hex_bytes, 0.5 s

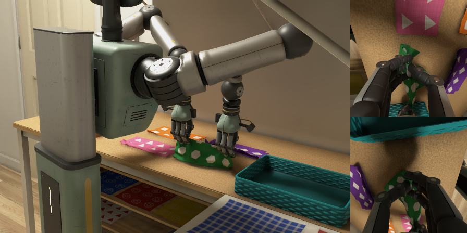R 205 513 1328, 3 100 9, -61 9 -78, 0, tips 0 -5 143, 23 0 144, 0 12 148, -23 1 144. L 49 508 1432, 6 99 9, 61 -10 78, 0, tips 0 7 143, 23 -1 144, 0 -10 147, -23 -2 144. Base. Camera 1373, 1 28 96, 100 -3 0

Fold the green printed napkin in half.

6B37148AD786702801FFF800800800800800800800800800800800800800800800800800800FFF800800800800800800800800800800800800800800800
